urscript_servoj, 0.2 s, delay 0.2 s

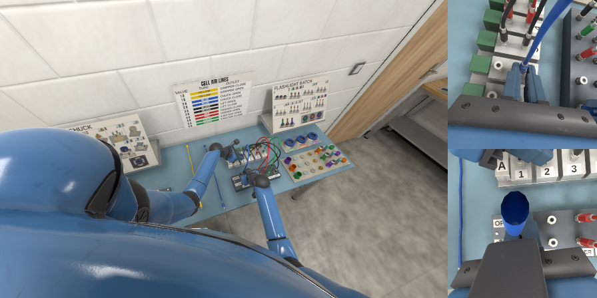R joints -30 2 93 10 -59 -18, 492 65 930, 43 42 -80, 72 -69 2, 11. L joints 3 12 75 40 -62 117, 608 114 924, 46 -55 -70, -76 -65 1, 12. Torso joints 818. Base. Head 22 55. Camera 97 27 1733, 53 21 -82, 37 -93 0
servoj([-0.5315, 0.0312, 1.6194, 0.1731, -1.0295, -0.3179]) # right
rq_move(225) # right
servoj([0.0479, 0.2041, 1.3100, 0.7018, -1.0755, 2.0372]) # left
rq_move(221) # left
set_torso([0.818])
set_base([0.000, 0.000, 0.0000])
set_head([0.3832, 0.9592])

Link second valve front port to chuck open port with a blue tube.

servoj([-0.5314, 0.0328, 1.6169, 0.1734, -1.0273, -0.3191]) # right
rq_move(185) # right
rq_move(190) # left
set_base([0.000, 0.000, -0.0002])
set_head([0.3820, 0.9593])
